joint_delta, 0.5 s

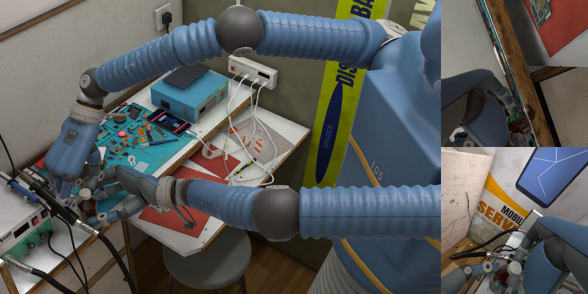R joints 112 -12 -32 65 -95 55 81, 867 -232 185, 0 0 -100, 68 73 0, 16, tips 29 45 176, 32 102 178, 11 72 112, -19 67 99. L joints 84 -14 48 64 -2 53 -131, 854 -235 113, 94 23 -26, -24 97 0, 44, tips 27 -38 198, 36 -108 200, 7 -108 200, -22 -105 193. Torso joints 341. Camera 729 769 1240, -18 -72 -67, -98 21 3

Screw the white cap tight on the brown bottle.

R501499500501500499500488t479509500i519492500m500500500r500500500 L501499500499503498498485t501467491i500521494m500508497r500504499
